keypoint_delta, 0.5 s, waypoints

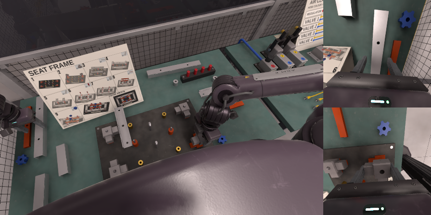R 169 634 228, 0 100 0, 34 0 -94, 68. L -580 665 274, 0 100 0, -94 0 -34, 60. Base. Head -20 60. Camera 707, 0 87 50, 100 0 0

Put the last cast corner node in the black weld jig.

R499507501503501490495500508 L500500500 B500500500
